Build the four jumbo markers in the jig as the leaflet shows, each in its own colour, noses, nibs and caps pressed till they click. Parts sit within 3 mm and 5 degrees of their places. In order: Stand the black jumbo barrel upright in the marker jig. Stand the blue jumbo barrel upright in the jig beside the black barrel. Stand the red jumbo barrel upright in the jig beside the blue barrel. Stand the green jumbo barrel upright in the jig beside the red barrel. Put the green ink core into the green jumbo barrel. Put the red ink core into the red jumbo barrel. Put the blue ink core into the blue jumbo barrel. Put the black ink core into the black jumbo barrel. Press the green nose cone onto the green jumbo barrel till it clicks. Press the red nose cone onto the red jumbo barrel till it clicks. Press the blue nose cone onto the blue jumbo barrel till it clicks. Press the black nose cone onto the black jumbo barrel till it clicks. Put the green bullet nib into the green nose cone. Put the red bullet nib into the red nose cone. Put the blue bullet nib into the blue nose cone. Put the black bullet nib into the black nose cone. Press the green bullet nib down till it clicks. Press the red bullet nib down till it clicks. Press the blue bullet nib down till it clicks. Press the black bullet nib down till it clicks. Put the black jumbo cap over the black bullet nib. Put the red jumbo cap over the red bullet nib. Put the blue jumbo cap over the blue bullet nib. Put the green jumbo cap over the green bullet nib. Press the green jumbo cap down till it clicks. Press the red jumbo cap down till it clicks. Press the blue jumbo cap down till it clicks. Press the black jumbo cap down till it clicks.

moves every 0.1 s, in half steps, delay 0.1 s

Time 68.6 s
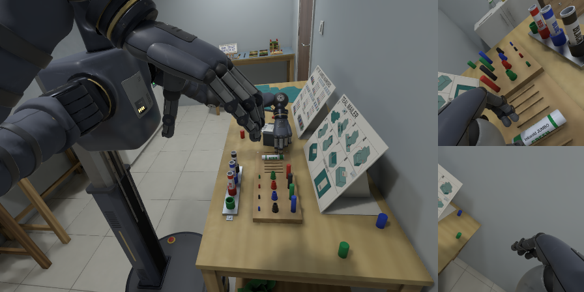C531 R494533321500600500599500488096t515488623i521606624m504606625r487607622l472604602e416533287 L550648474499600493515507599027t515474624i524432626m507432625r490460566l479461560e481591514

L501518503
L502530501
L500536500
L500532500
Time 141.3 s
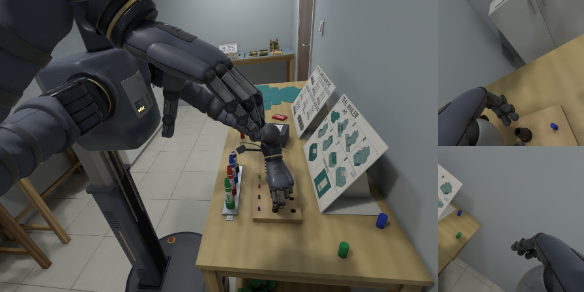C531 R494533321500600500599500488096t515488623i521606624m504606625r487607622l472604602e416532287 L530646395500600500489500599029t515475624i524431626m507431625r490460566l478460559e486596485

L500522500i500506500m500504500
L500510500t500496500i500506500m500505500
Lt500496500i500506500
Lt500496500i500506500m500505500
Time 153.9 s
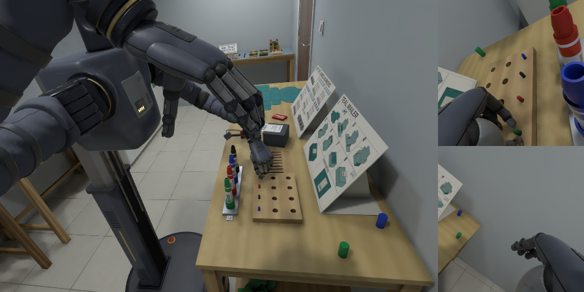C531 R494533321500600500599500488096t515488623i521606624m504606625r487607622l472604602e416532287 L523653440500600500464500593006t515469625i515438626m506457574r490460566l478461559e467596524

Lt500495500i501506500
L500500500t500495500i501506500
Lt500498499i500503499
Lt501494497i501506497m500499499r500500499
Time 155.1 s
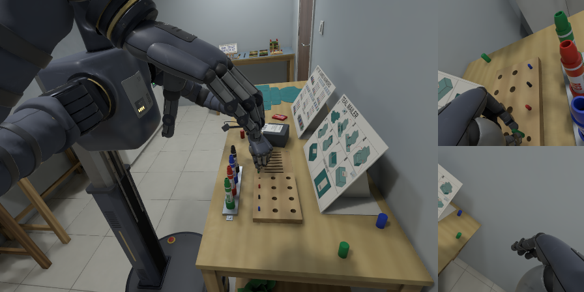C531 R494533321500600500599500488096t515488623i521606624m504606625r487607622l472604602e416532287 L522643439500600500463500593000t515463624i517445626m506457569r490460561l479460555e469593526

L456428456498500499500m500500497r500499497l500500498
L449436447
L444444444497500501500
L439452440496500500500m500499498r499499499l500499499
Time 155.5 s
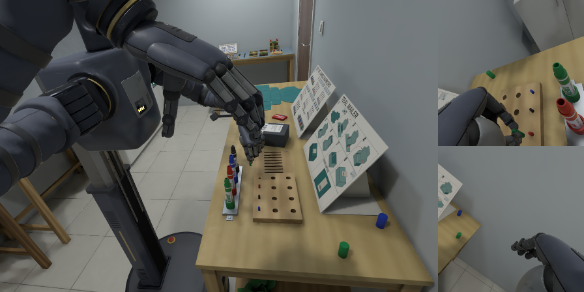C531 R494533321500600500599500488096t515488623i521606624m504606625r487607622l472604602e416532287 L513624429501600499463502593000t515463624i517445626m506456565r491459558l479460552e472593523

L438458439
L441466441498502499500
L445474445m500499499r500498499l500499499
L454486455498500499500
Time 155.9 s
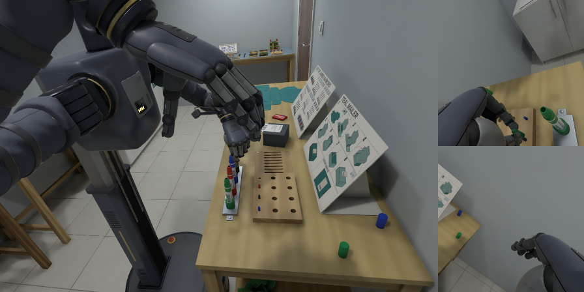C531 R494533321500600500599500488096t515488623i521606624m504606625r487607622l472604602e416532287 L500615415502600496464504593000t515463624i517445626m506455563r490459557l479459551e476597513

L465496465
L477504479
L490510490
L496508495
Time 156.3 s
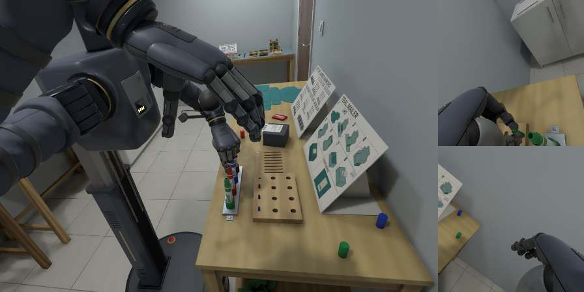C531 R494533321500600500599500488096t515488623i521606624m504606625r487607622l472604602e416532287 L492613407502600495464505593000t515463624i517445626m506455563r490457556l478458551e477600504

hold
hold
hold
Lt502489497
hold
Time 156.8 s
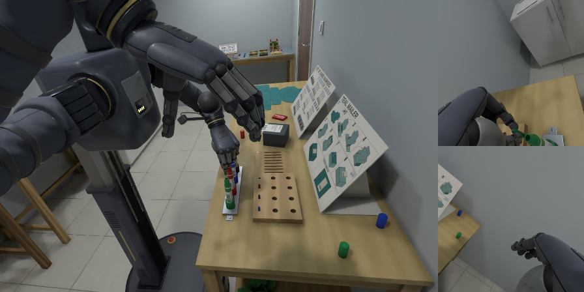C531 R494533321500600500599500488096t515488623i521606624m504606625r487607622l472604602e416532287 L491614407502600495464505593000t515463624i517445626m506455563r490457556l478458551e476601504

hold
L502502501501500503500
L503504499500500504500
L501506498
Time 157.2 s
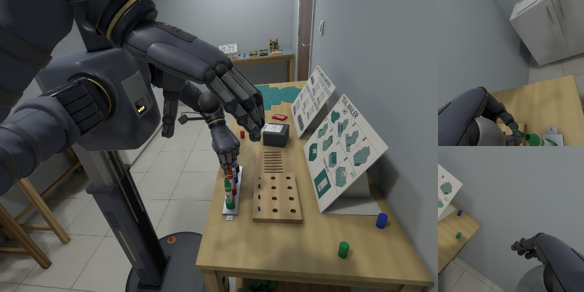C531 R494533321500600500599500488096t515488623i521606624m504606625r487607622l472604602e416532287 L491614407501600496464504593000t516463624i517445626m506455563r490457556l478458551e476601504

L500510500
L500516500
L500520500
L499522502
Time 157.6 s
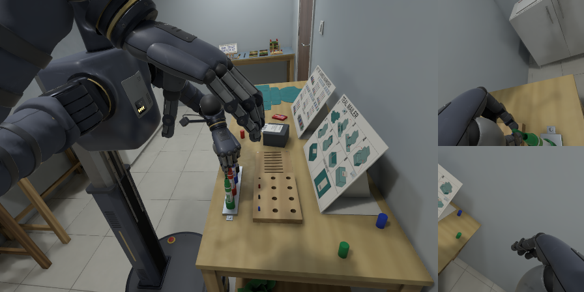C531 R494533321500600500599500488096t515488623i521606624m504606625r487607622l472604602e416532287 L491617406500600495464504593000t516463624i517445626m506455563r490457556l478458551e475601504

L499524502t501492497i501508497
L500520500t500497499i500503499
L500516500t500501500i500499500
L500510500t500502500i500498500
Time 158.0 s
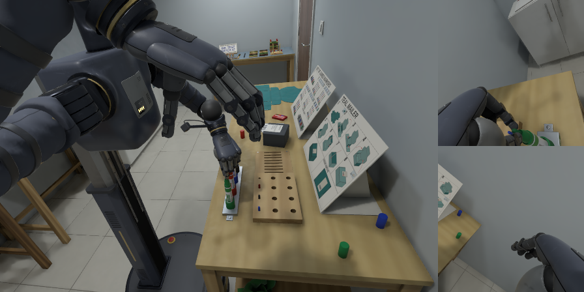C531 R494533321500600500599500488096t515488623i521606624m504606625r487607622l472604602e416532287 L491622406500600495464504593000t516463624i517444626m506455563r490457556l478458551e473602506

Lt500503500i500497500
Lt500504500i500497500
Lt500503500
Lt500501500i499498500m500502504r500502504l500502504
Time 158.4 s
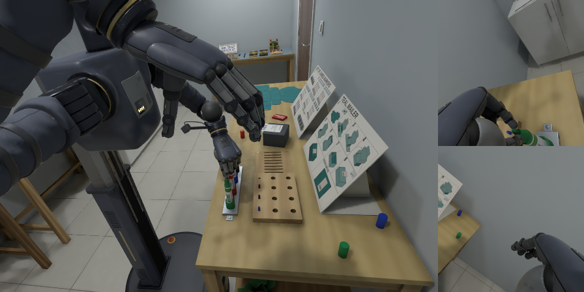C531 R494533321500600500599500488096t515488623i521606624m504606625r487607622l472604602e416532287 L491623406500600495464504593003t516466624i517442626m506455563r490457556l478458551e472603506

L500494500m500501504r500501504l500501503
L500484500m500500506r500502507l501502506
L502472501m500500503l500501503
L505464503m500502505r500500504l500500502
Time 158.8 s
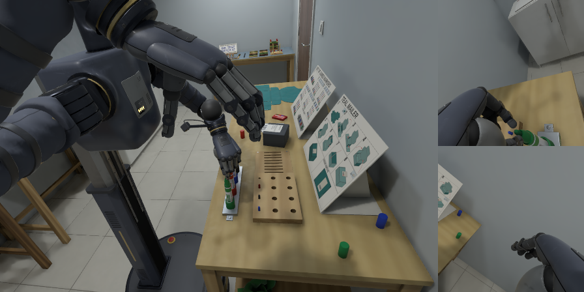C531 R494533321500600500599500488096t515488623i521606624m504606625r487607622l472604602e416532287 L491620407500600495464504593005t516467624i516439626m506456568r490459561l478460555e473602506

L518470512502500501500t499502500i499498500m500502504r500500502l500500502
L539492525m500500505r500500502
L560516537503500499500m500500502
L570536543503500499500t500501500m500499502r500500502l500500502
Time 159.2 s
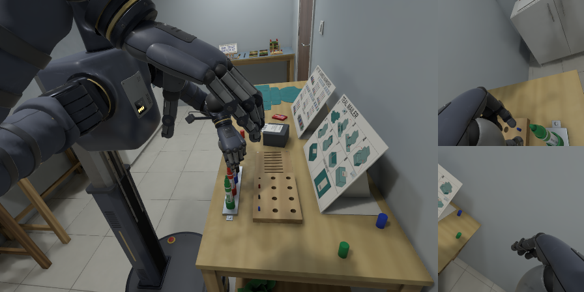C531 R494533320500600500599500488096t515488623i521606624m504606625r487607622l472604602e416532287 L498617410500600496464503593006t515469624i515438626m506457573r490459565l478461558e476599507

L573552546
L567562543502500501500
L561566538503500499500l501500501
L552568530503500499500
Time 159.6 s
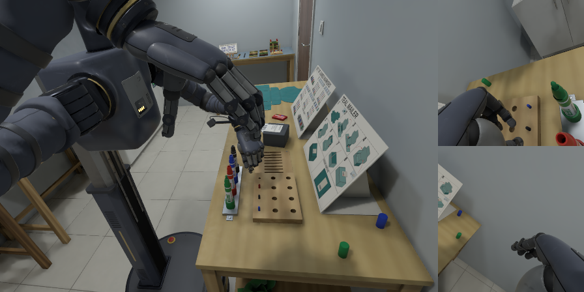C531 R494533321500600500599500488096t515488623i521606624m504606625r487607622l472604602e416532287 L513628420500600498464502593007t515469624i515437626m506457574r490459566l478460559e475596515

L537566525
L524558515503500499500
L511546508
L504530502
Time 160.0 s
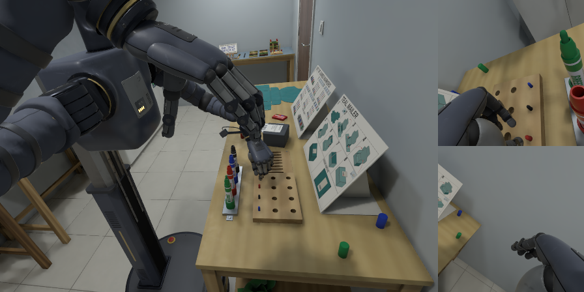C531 R494533321500600500599500488096t515488623i521606624m504606625r487607622l472604602e416532287 L520642425500600500464500593007t515469624i515437626m506457574r490459566l479461560e473597516

L500516500
hold
hold
hold
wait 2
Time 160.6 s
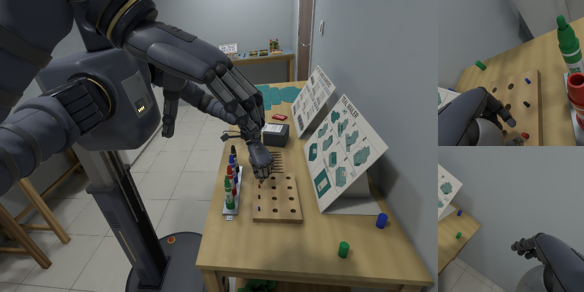C531 R494533321500600500599500488096t515488623i521606624m504606625r487607622l472604602e416532287 L521645425500600500464500593007t515469624i515437626m506457574r490459566l479461560e472598516

L500508500
L500516500
L500524500
L500530500
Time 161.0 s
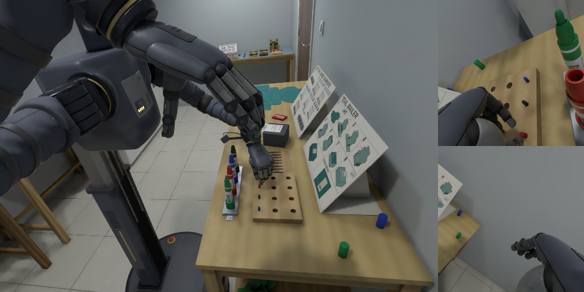C531 R494533321500600500599500488096t515488623i521606624m504606625r487607622l472604602e416532287 L521648425500600500464500593007t515469624i515437626m506457574r490459566l479461560e472598516

L500526500
L500518500t500496500i501506500
L500508500t500495500
L500504500t500495500i501507500
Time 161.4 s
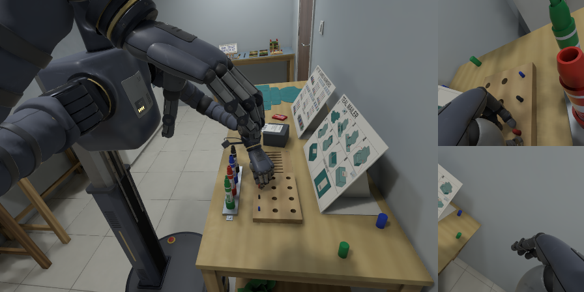C531 R494533321500600500599500488096t515488623i521606624m504606625r487607622l472604602e416532287 L521653425500600500464500593005t515468624i516440626m506457574r490459566l479461560e471600515

Lt500495500i501507500
Lt500495500i501506500
Lt500498499i500504498
Lt501494497i501508496m500500498r500500498l500500498
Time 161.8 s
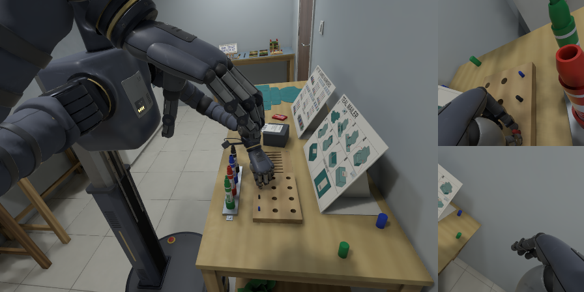C531 R494533321500600500599500488096t515488623i521606624m504606625r487607622l472604602e416532287 L521653425500600500464500593000t515464625i516445627m506457574r490459566l479461560e471600515

L499498502t501489495i502511495m500500497r500500497
L499490502t501487496l501500497
L499476502i502512495m500500497r500500497
L500454500m500500497r500500497l501500498
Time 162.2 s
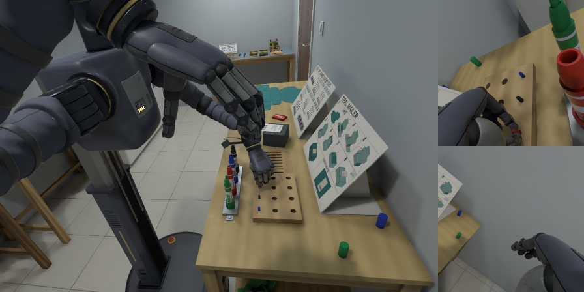C531 R494533321500600500599500488096t515488623i521606624m504606625r487607622l472604602e416532287 L521652425500600500464500593000t515463624i517445626m506456571r490459564l479461557e471600515

L496434500498502499500m500500497l500500498
L482420499498510499500i502512496m500500497r500500497l500500498
L468412501497516501500
L453410499496518500500m500500497r500500497l500500498
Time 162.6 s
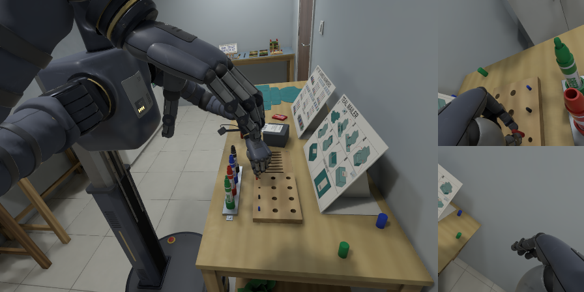C531 R494533321500600500599500488096t515488623i521606624m504606625r487607622l472604602e416532287 L518636425501600499468501595000t515463624i516445626m506456568r490459561l479460555e473596518

L439416499496520500500
L433428498497520501500m500500497r500499497l500499498
L431442497497518501500
L437458498497514501500
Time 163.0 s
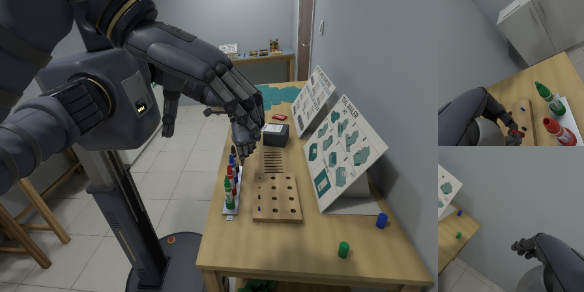C531 R494533321500600500599500488096t515488623i521606624m504606625r487607622l472604602e416532287 L504619424501600496483504598000t515463624i516445626m506456565r490459558l479460553e475591522

L449472497497510501500m500499498r499499499l500499499
L464488499
L479500500
Lr500499499l500499499
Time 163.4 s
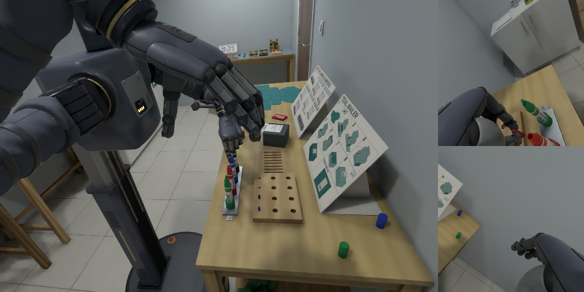C531 R494533321500600500599500488096t515488623i521606624m504606625r487607622l472604602e416532287 L494614424501600495489505599000t515463624i516445626m506455563r490458557l478459552e475591524

L498502499
hold
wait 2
L501502498504500500500
L502502496509500500500
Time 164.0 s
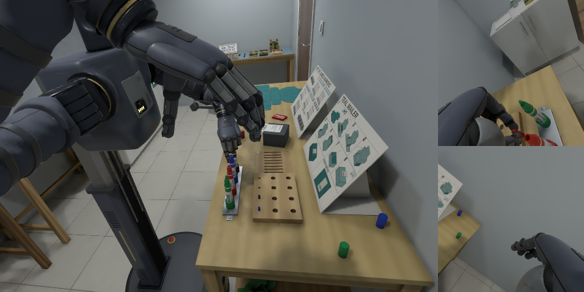C531 R494533321500600500599500488096t515488623i521606624m504606625r487607622l472604602e416532287 L494614424501600495488505599000t515463624i516445626m506455563r490457556l478458551e474591524

L502506496
L501510498
L497516501
L499520502
